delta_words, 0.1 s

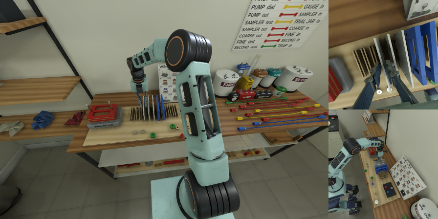R -144 521 548, 0 100 0, 99 0 11, 17. Base. Camera 638, 0 73 69, 100 0 0

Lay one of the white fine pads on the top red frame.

R right 1 close 17 B500500500
